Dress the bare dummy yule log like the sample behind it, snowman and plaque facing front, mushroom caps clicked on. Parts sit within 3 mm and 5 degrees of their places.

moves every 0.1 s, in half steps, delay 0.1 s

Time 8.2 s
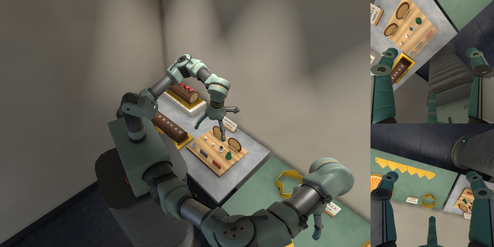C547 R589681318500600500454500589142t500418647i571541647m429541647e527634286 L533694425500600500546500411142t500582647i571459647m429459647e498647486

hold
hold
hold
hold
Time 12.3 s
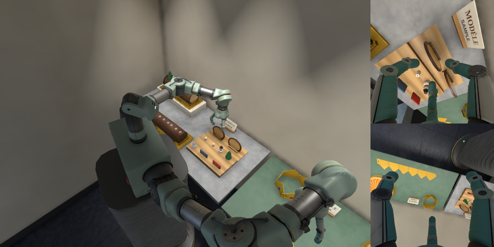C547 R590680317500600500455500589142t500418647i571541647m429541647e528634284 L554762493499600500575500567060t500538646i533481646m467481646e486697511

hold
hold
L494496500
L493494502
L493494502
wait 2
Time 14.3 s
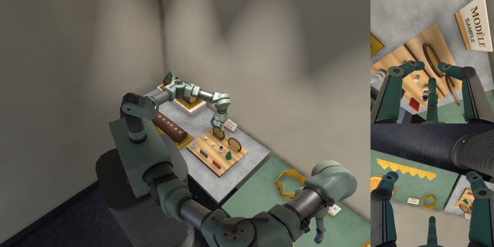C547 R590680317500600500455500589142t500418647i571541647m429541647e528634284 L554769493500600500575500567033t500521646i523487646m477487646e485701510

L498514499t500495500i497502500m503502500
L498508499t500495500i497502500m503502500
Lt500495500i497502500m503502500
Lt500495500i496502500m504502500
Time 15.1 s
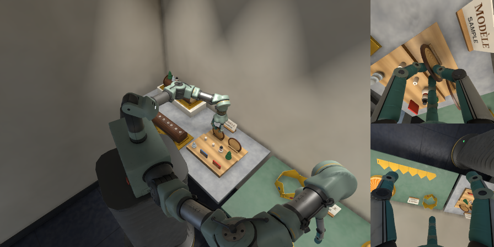C547 R590680317500600500455500589142t500418647i571541647m429541647e528634284 L554772493500600500575500567015t500510647i516490647m484490647e485703510

Li496503500
Li496503500
Li495504499
Li495504499
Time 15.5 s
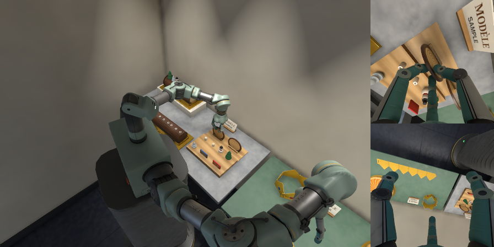C547 R590680317500600500455500589142t500418647i571541647m429541647e528634284 L554772493500600500575500567015t500512647i512492647m483490646e485703510

Lt500495498i496503498m504502499
Lt500489495i491506494m511506495
L497490501t500485492i485510489m516509491
L497476501t500485492i485512489m513509492
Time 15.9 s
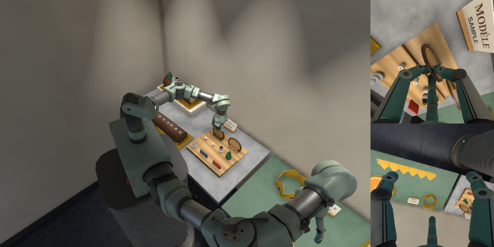C547 R590680317500600500455500589142t500418647i571541647m429541647e528634284 L554772493500600500575500567007t500510647i508493646m489492644e485703510

L496458500
L489442502500498500500m508508495
L468434512500492500500i490512492
L435430525500484500500t500485492m507508495
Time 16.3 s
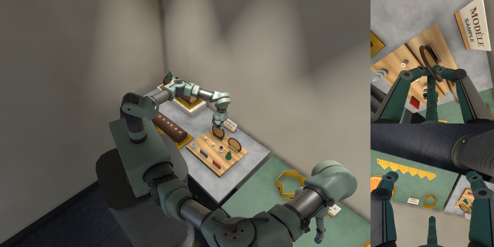C547 R590680317500600500455500589142t500418647i571541647m429541647e528634284 L553766494500600500574500567003t500510646i505493644m492493643e485700511

L400432539501472498500
L372436552501458498500
L354442561501446498500
L346446564502436501500
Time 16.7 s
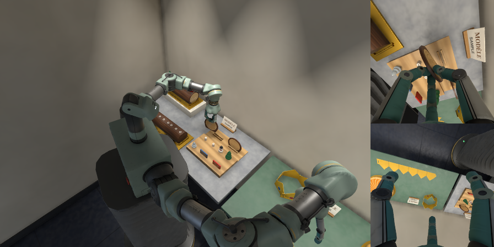C547 R590680317500600500455500589142t500418647i571541647m429541647e528634284 L538755500501600501562499578003t500510646i505493644m492493643e472695519

L342450563502432501500i491513492m506508495
L342456563502430501500
L342460563502430501500
L340464562502430501500
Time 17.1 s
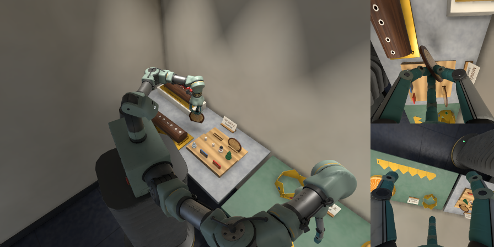C547 R589680317500600500455500589142t500418647i571541647m429541647e528634284 L513748510502600502529497596003t500510647i505493644m492493643e448691528

L339468564502430501500i492514492m506509495
L338472563502430501500
L338476563502430501500
L338480563501430503500
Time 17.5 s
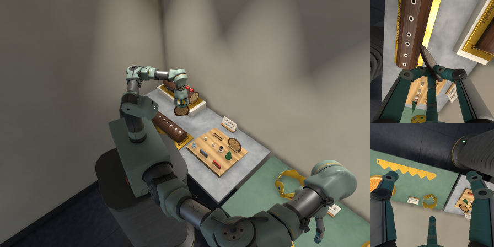C547 R589680317500600500455500589142t500418647i571541647m429541647e528634284 L488743521501600504490496599003t500510647i505494644m492494643e421689530

L339486564503432503500t500484491i493514493m505509496
L339494564503432503500
L342508563504434501500
L342524563502440501500
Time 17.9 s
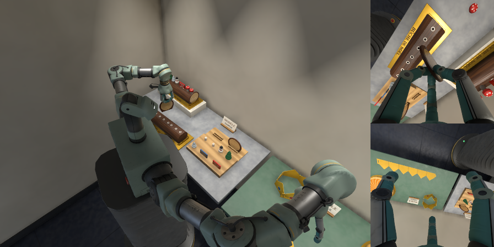C547 R589680317500600500455500589142t500418647i571541647m429541647e528634284 L462741532498600504454495588003t500510647i505494644m492494643e396685523

L360546554502452501500
L388572542501466503500
L428590527501478503500
L460598515t500483490i494514493m504509496
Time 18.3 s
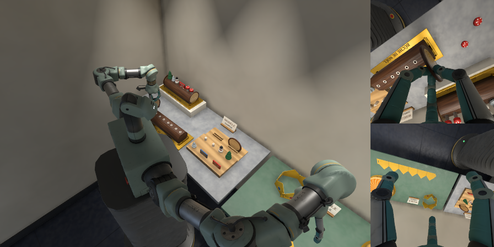C547 R589680317500600500455500589142t500418647i571541647m429541647e528634284 L441750540496600504432494573003t500510647i505494645m492494643e378682514

L483584504
L494560500
L499536497
L499518497
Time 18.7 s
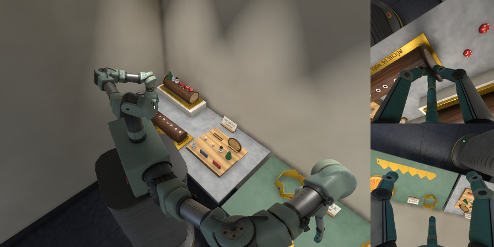C547 R590680318500600500455500589142t500418647i571541647m429541647e528634284 L438763542495600504430494571003t500510647i505494645m492494643e378682514

Li495515494m503509497
hold
L498498499
hold
hold
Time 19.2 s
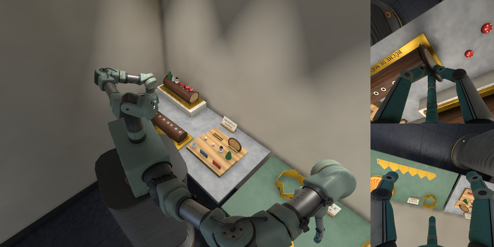C547 R589680317500600500455500589142t500418647i571541647m429541647e528634284 L438765542496600505430494571003t500510647i505494645m492494644e379682514

L499498497
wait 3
Li496515494m502509497
hold
L501498498
hold
hold
L499496497
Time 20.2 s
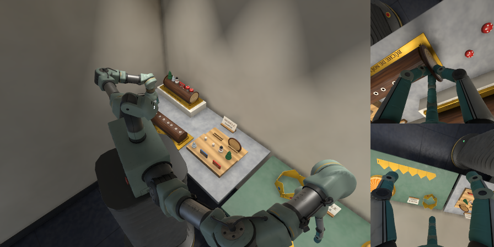C547 R589680317500600500455500589142t500418647i571541647m429541647e528634284 L438765542496600505430494571003t500511647i505494645m491494644e379683514

hold
Lt500482489i496514494m501510497
hold
hold
hold
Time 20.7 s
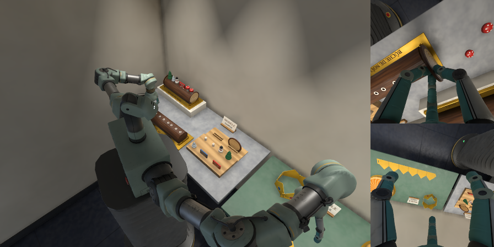C547 R589680317500600500455500589142t500418647i571541647m429541647e528634284 L438765541495600505430494571003t500511647i505494645m491494644e379683514

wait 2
L499500497499502497500
L502502494498502495500
L503504491496504494500e494506498
L504504489494504493500e496510499
L505506487492504493500
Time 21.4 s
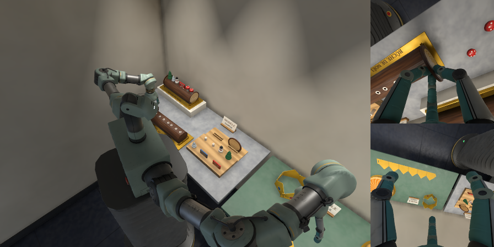C547 R589680317500600500455500589142t500418647i571541647m429541647e528634284 L439766541498600503431496572003t500511647i505494645m491494644e378683514

L503506491494504493500
L503508493
L500510496
L499512497
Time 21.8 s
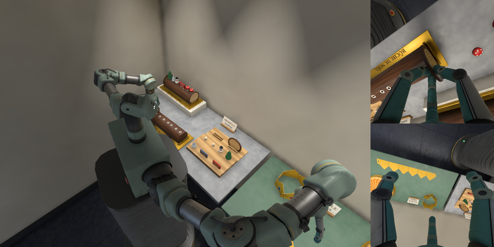C547 R589680317500600500455500589142t500418647i571541647m429541647e528634284 L439767539501600500432501573003t500511647i505494645m491494644e378684514

L500512496502500501500
L502512494505500504500
L503512493506500507500
L502512494508500507500
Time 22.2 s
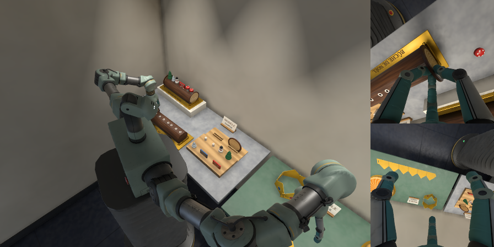C547 R589680317500600500455500589142t500418647i571541647m429541647e528634284 L440770539500600501432499574003t500511647i505494645m491495644e378684514

L502508494
hold
hold
hold
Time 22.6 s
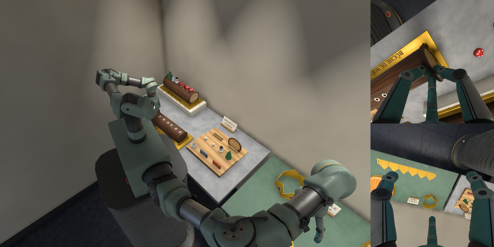C547 R589680317500600500455500589142t500418647i571541647m429541647e528634284 L440771538497600504432495573003t500511647i505494645m491495644e380684515

hold
Lt500489494i497506497m501504498
Lt500499500i500501500m500501500
Lt500501500i501499500m499499500
L498494499t500502500i503499500m497499500
L498478499t500503499i504499500m496499500
L501458498t500506499i508497500m494497501
L519446488500504500500t500506499i508498501m493497502
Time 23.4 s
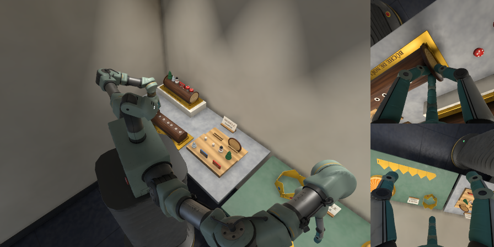C547 R589680317500600500455500589142t500418647i571541647m429541647e528634284 L440770538497600504432495573009t500514647i507492645m489493644e380684515

L546444474500508500500t500504500m496498502
L583450454500516500500t500501500m499500502
L617458439500526500500i502500501
L641466427498538499500
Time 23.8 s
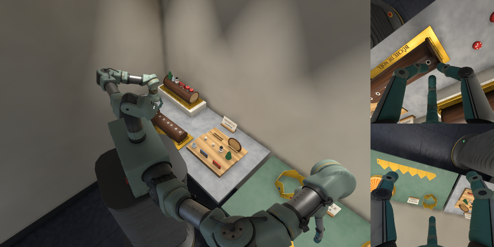C547 R589680317500600500455500589142t500418647i571541647m429541647e528634284 L446762535497600504435495576022t500520646i515491646m483490646e382684516

L652474420498548499500
L654478419498554499500
L653482416498556499500e658524546
L653484416498558499500e666516536
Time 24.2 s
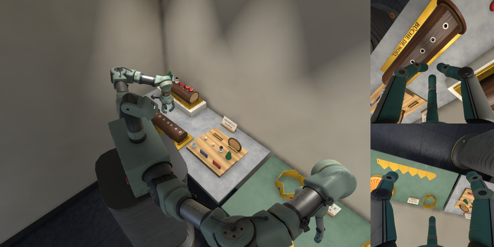C547 R590680317500600500455500589142t500418647i571541647m429541647e528634284 L470758524498600504455496589022t500519646i516491647m484491647e401688525

L653486416498558499500
L654488419498560499500
L654492419498558499500m499500500
L657492418498558499500
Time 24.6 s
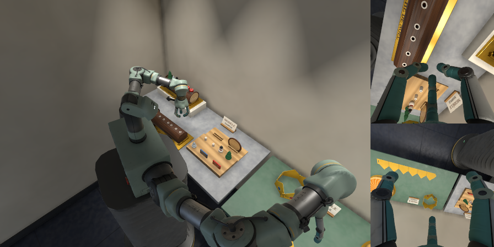C547 R589680317500600500455500589142t500418647i571541647m429541647e528634284 L495756510499600503485497599021t500519646i516491647m484491647e428691530

L655494417498558499500
L655496417498560499500
L653498416498560499500
L653500416498558499500
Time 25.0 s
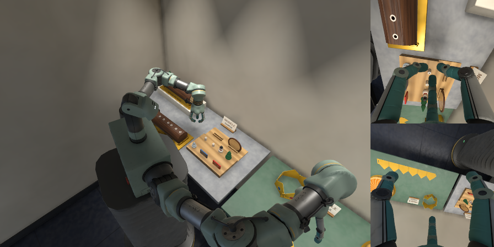C547 R590680317500600500455500589142t500418647i571541647m429541647e528634284 L520755497500600502518498598022t500519646i516491647m483491647e457691526

L654500419498558499500
L654502419498558499500
L654504419498556499500
L652508420498552499500
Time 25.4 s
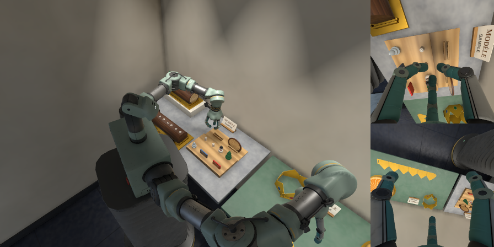C547 R590680317500600500455500589142t500418647i571541647m429541647e528634284 L546756484500600501549499587022t500519646i516491647m483491647e482691514

L646512424498544499500
L623518435501534498500
L594524448501524498500
L557526468
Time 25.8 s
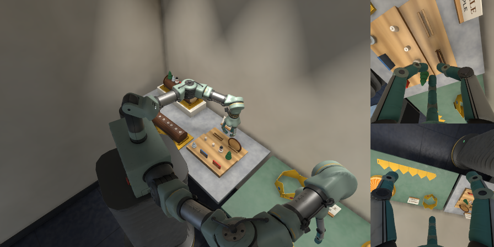C547 R590680317500600500455500589142t500418647i571541647m429541647e528634284 L570758471499600500570501571022t500519646i516491647m483491647e503691494

L526524486
L507518498
L499510502
hold
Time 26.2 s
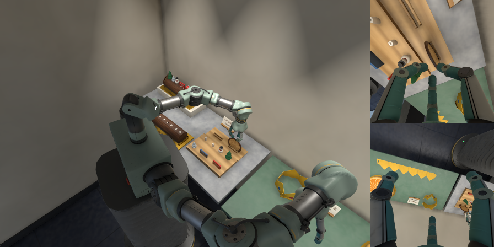C547 R590680317500600500455500589142t500418647i571541647m429541647e528634284 L577762467499600500574500567022t500519646i516491647m483491647e509693484

hold
hold
hold
L496498500
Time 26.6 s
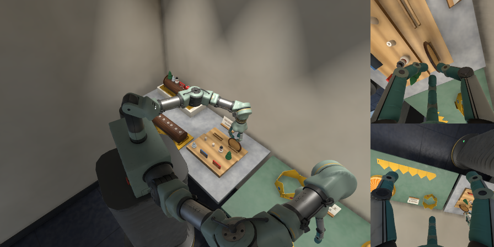C547 R590680317500600500455500589142t500418647i571541647m429541647e528634284 L578763467500600500574500567022t500519646i516491647m483491647e509694484

L493498502
L492498504
L492498504
hold
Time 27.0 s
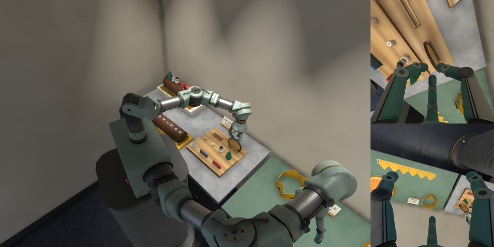C547 R590680317500600500455500589142t500418647i571541647m429541647e528634284 L577763467500600500574500567022t500519646i516491647m483491647e509694484

hold
L496498500
hold
L496500500
L498512499498502499500
L498526499
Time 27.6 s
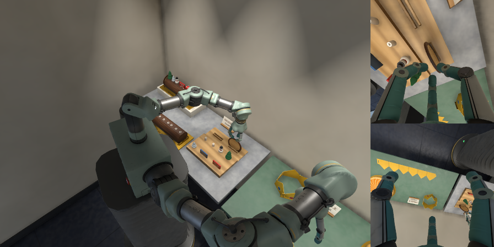C547 R590680317500600500455500589142t500418647i571541647m429541647e528634284 L577763467500600500574500567022t500519646i516491647m483491647e509694485

L499536497
L496540499t500496500i497502500m504502500
L496532499i496502500
L496524500t500496500i496503500m505502500
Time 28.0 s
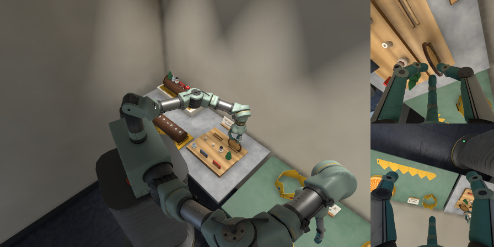C547 R590680317500600500455500589142t500418647i571541647m429541647e528634284 L578769467500600500575501567020t500518646i515491647m484491647e509697483

L497512501t500496500i496503500m505502500
Lt500496500i496503500m505502500
Lt500495500i495503500m505503500
Lt500501500i500500499m505503500
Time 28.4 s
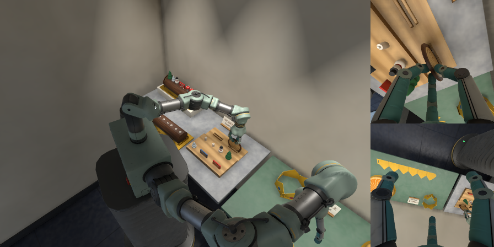C547 R590680317500600500455500589142t500418647i571541647m429541647e528634284 L578772467500600500575500567010t500514647i511494647m490493647e509699482

Li501500499m505504499
Lt500496498i496503498m503503498
Lt500489496i489507495m509506494
Lt500485493i483510490m515510489
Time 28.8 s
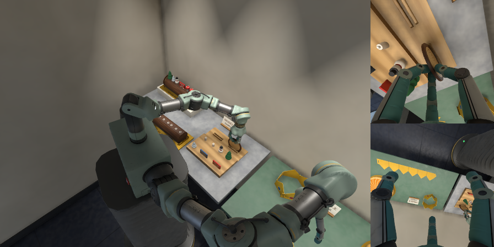C547 R590680317500600500455500589142t500418647i571541647m429541647e528634284 L578772467500600500575500567007t500514647i510494646m493495647e509700482

Lt500484492i483511489m517511487
hold
Li485510490m516511488
hold
hold
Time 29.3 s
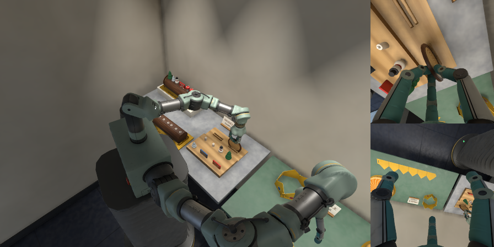C547 R590680317500600500455500589142t500418647i571541647m429541647e528634284 L578772467500600500575500567002t500512647i506495646m495495646e509700482

L496480500
L494462500
L491436501501502498500
L482416502501506498500
L452408510500520500500
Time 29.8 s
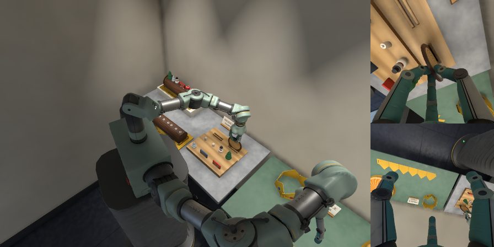C547 R590680317500600500455500589142t500418647i571541647m429541647e528634284 L577768467500600500575500567002t500512647i506495646m495495646e509697484

L415408517500536500500
L378420525501558498500
L350434529501576498500
L332450533501588498500
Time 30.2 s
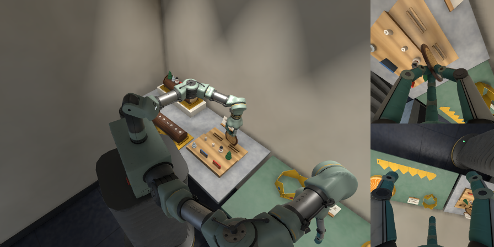C547 R590680317500600500455500589142t500418647i571541647m429541647e528634284 L567754469501600500585499553002t500512647i506495646m495495646e501687496

L321464533501592498500
L318478535499594497500
L319488533499596497500
L319502533498596499500
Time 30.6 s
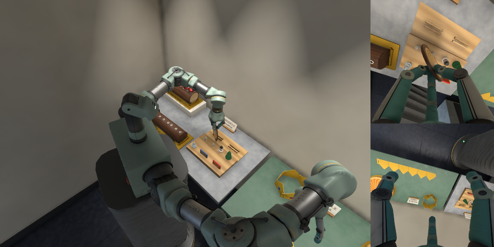C547 R589680317500600500455500589142t500418647i571541647m429541647e528634284 L541747475503600500600497507002t500512647i506495646m495495646e481680515

L319514533498596499500
L324532532498592499500
L334550532498586499500
L367568525498568499500
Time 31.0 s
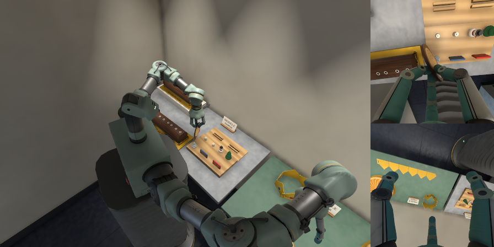C547 R590680317500600500455500589142t500418647i571541647m429541647e528634284 L512749480504600498590495456002t500512647i506495646m495495646e456679526

L408578517498548499500
L450570507
L478552502
L492530499500504500500
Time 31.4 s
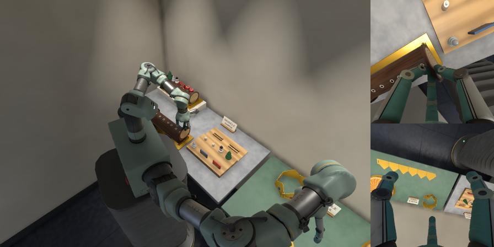C547 R589680317500600500455500589142t500418647i571541647m429541647e528634284 L495761484504600496571494430002t500512647i506495646m495495646e440685530

L498516499
L496506499
hold
hold
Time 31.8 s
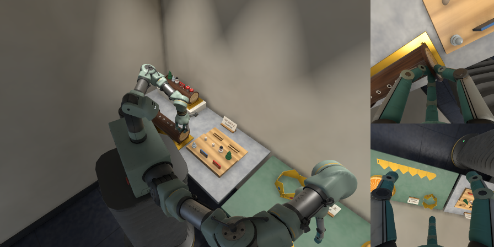C547 R590680317500600500455500589142t500418647i571541647m429541647e528634284 L494765484504600496570494429002t500512647i506495646m495495646e440687530

hold
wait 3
L498498499
hold
hold
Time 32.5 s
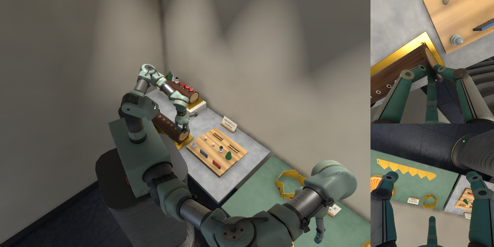C547 R590680317500600500455500589142t500418647i571541647m429541647e528634284 L494765484504600496570494429002t500512647i506495646m495495646e440687530

hold
hold
L500498500
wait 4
L496500500503500503500
L495504502506500507500
L493508506510500508500
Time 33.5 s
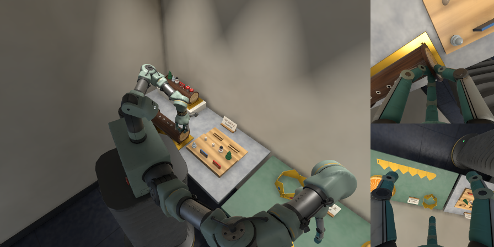C547 R590680317500600500455500589142t500418647i571541647m429541647e528634284 L494765484503600496570495429002t500512647i506495646m495495646e440687530

L493510506510498508500
L494510504
L496512500
L497512501501500503500
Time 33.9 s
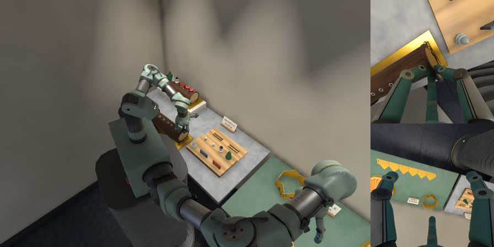C547 R590680317500600500455500589142t500418647i571541647m429541647e528634284 L494767485499600501571501429002t500512647i506495646m495495646e444687529

L496514500500500500500
L495514502497500497500
L492514504494500493500
L493512506492500493500
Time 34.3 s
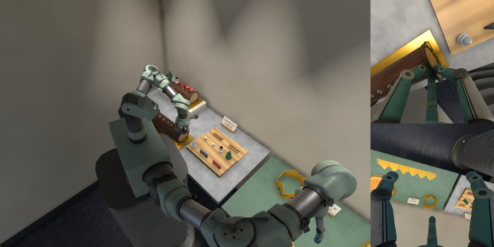C547 R590680317500600500455500589142t500418647i571541647m429541647e528634284 L493769485499600501571502429002t500512647i506495646m495495646e444689529

L494508504494500493500
L495504502
hold
hold
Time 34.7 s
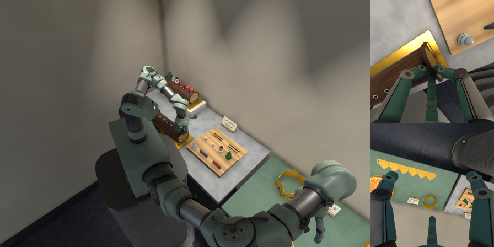C547 R589680317500600500455500589142t500418647i571541647m429541647e528634284 L493771485502600498571497429002t500512647i506495646m495495646e440690530

Lt500486493m515510489
Lt500493497i493505496m507505496
L497498501t500501500i500500501m500500501
Lt500502500i501499500m499499500
L497494501t500502499i502499499m498499499
L498478499t500503499i503498499m497498499
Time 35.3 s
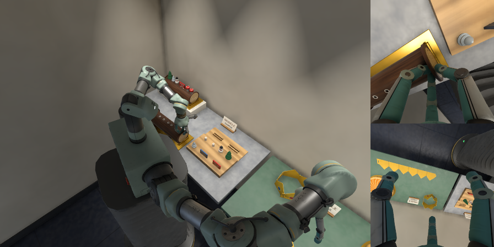C547 R590680317500600500455500589142t500418647i571541647m429541647e528634284 L493771485502600497571496429006t500515647i507494646m493494647e440690530

L501456496t500500499i502499500m498499500
L520442486500498500500t500508500i509495500m490495500
L546438474500494500500t500509501i511495501m488494501
L583444454500486500500t500507500m490495500
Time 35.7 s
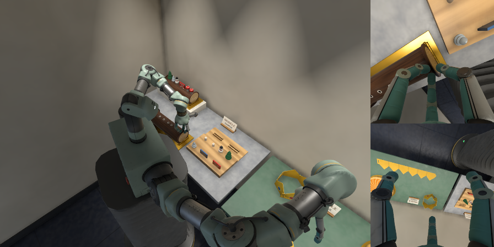C547 R589680317500600500455500589142t500418647i571541647m429541647e528634284 L494765485502600497571496430018t500520646i513491646m487491646e440688530

L617454439502478501500i506498501m494498500e646476465
L639464424501474503500i503499500
L650474417501472503500
L651482416502472501500
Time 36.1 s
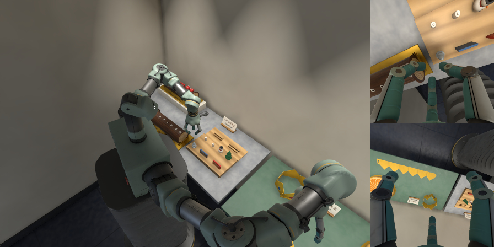C547 R590680317500600500455500589142t500418647i571541647m429541647e528634284 L513758475502600498579498438032t500524646i520488647m479488646e459684525

L651488416502470501500
L649494415500470500500
L649500417500470500500
L649506417500472500500
